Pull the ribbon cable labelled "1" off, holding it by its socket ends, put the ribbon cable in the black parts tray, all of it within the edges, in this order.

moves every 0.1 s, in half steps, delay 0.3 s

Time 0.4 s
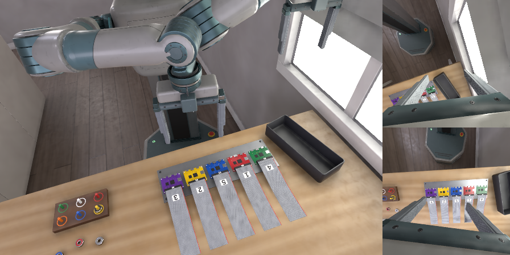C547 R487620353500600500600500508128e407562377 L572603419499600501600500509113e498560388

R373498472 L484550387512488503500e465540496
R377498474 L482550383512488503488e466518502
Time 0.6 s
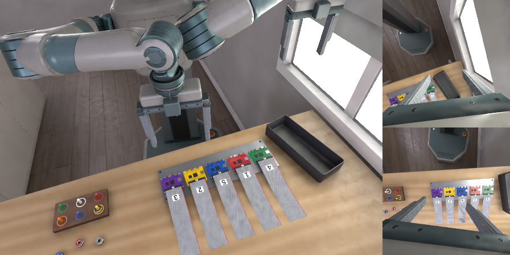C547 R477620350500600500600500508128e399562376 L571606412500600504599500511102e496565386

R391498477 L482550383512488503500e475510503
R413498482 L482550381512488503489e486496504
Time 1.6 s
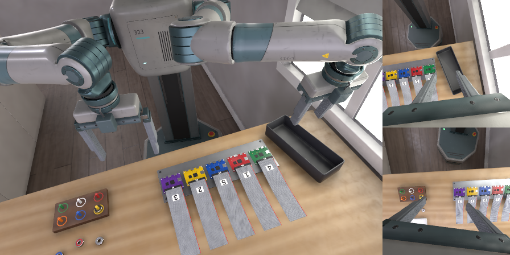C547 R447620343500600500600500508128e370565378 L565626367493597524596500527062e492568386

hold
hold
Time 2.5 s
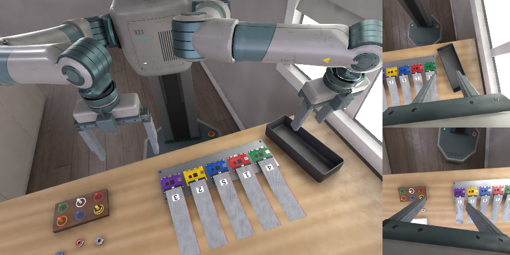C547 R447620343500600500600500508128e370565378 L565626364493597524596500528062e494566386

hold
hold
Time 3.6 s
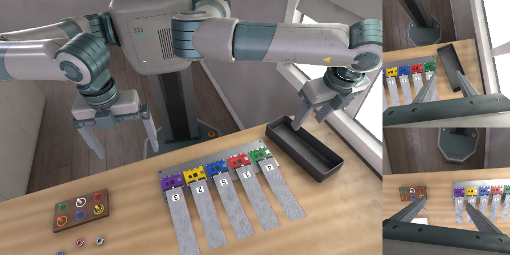C547 R447618343500600500600500508128e370562378 L565626365493597524596500528062e494565386

R499464503e504468498 Le499488494
R499460503e503466497 Le501486493
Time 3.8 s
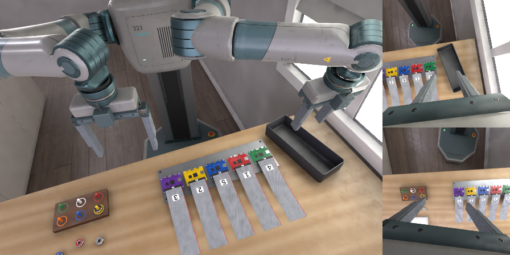C547 R447616343500600500600500508128e370559378 L565626365493597524596500528062e493564386

R499458503e503462497 Le501484493
R501454502e504460498 Le501482493
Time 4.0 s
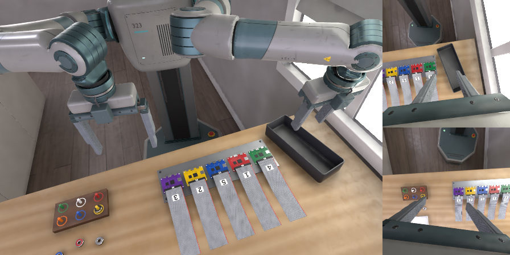C547 R447613343500600500600500508128e370557378 L565626365493597524596500528062e493563385

R501450502e504456498 Le501482493
R501448502e504454498 Le501482493
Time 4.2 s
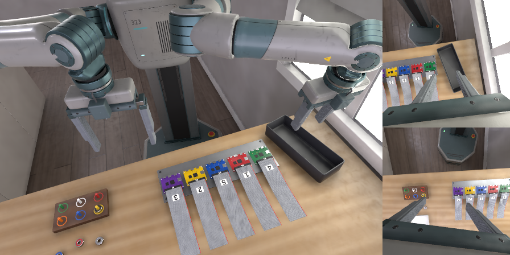C547 R447610343500600500600500508128e370554378 L565626365493597524596500528062e493561385

R499446503e504452498 Le501480493
R499444503e504452498 Le501480493
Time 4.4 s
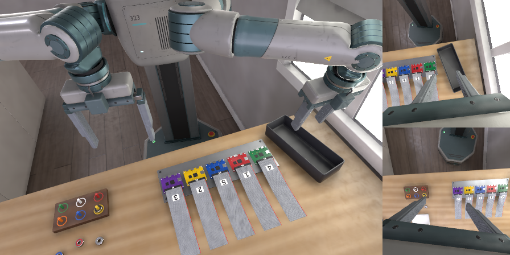C547 R447606343500600500600500508128e370550378 L565626365493597524596500528062e493559384

R499442503e504450498 Le501482493
R501440502e504448498 Le501480493
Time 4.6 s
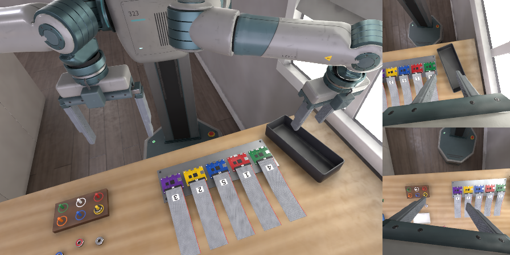C547 R447602343500600500600500508128e370546378 L565626365493597524596500528062e493557384

R502440504e504446498 Le504478494
R500440504e504446498 Le504478494
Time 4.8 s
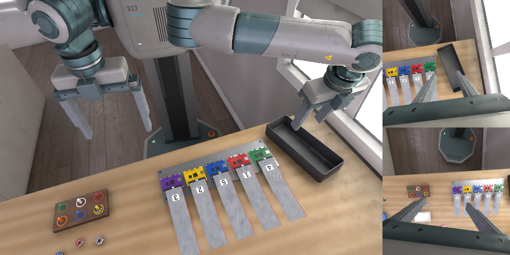C547 R447597343500600500600500508128e370541378 L565626365493597524596500528062e492555384

R500438504e504446498 Le504478494
R499438503e504446498 Le504480494
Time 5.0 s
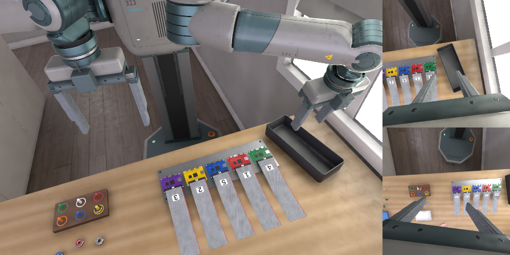C547 R447593343500600500600500508128e370537378 L565626365493597524596500528062e492554383

R499438503e505446498 Le505480496
R499438503e505446498 Le505480496
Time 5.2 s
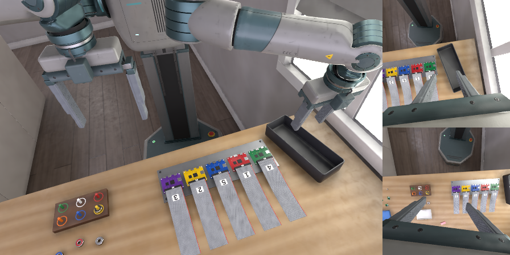C547 R447588343500600500600500508128e370532378 L565626365493597524596500528062e492551383

R501438502e505446498 Le505480496
R501438502e505444498 Le507478497
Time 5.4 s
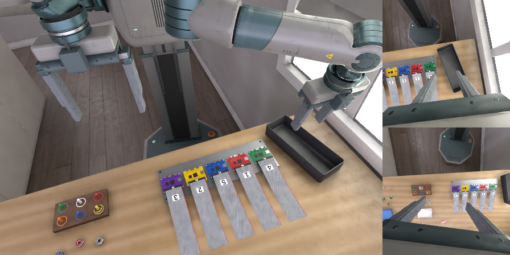C547 R447582343500600500600500508128e370527378 L565626365493597524596500528062e493549382

R501440502e505444498 Le507478497
R500440504e504446498 Le507478497
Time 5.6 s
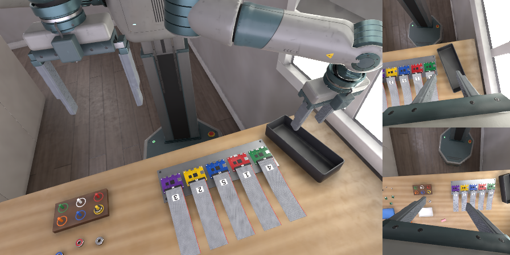C547 R447577343500600500600500508128e370522378 L565626365493597524596500528062e493547382

R500442504e504448498 Le507480497
R500444504e504450498 Le508480499
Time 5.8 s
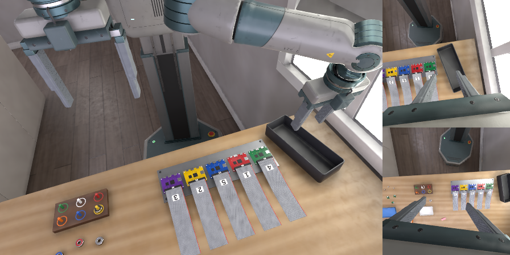C547 R447572343500600500600500508128e370517378 L565626365493597524596500528062e493545382

R499446503e504452498 Le508480499
R499448503e505454498 Le508482499
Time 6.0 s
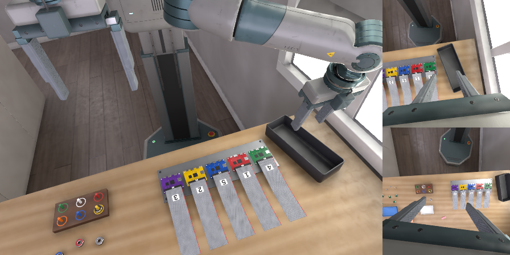C547 R447567343500600500600500508128e370512378 L565626365493597524596500528062e493543381

R499450503e505456498 Le508482499
R499452503e505458498 Le508484499
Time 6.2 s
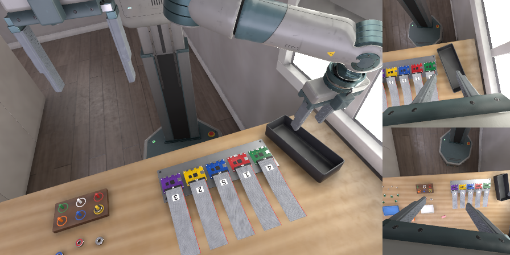C547 R447563343500600500600500508128e370507378 L565626365493597524596500528062e494541381

R501454502e505460496 Le509486500
R501458502e503458497 Le509484500
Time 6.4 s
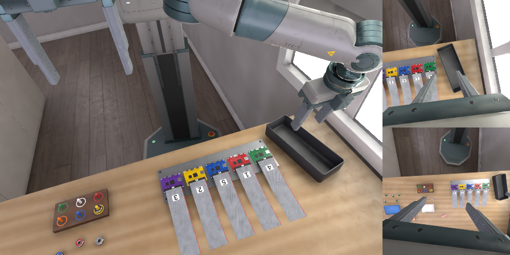C547 R447559343500600500600500508128e370503378 L565626365493597524596500528062e494539381

R501460502e502460495 Le509482500
R500466504e503466497 Le509486500
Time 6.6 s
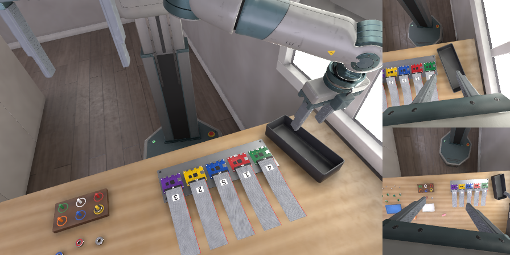C547 R447555343500600500600500508128e370499378 L565626365493597524596500528062e495538381

R500468504e503472497 Le509488500
R499472503e504478498
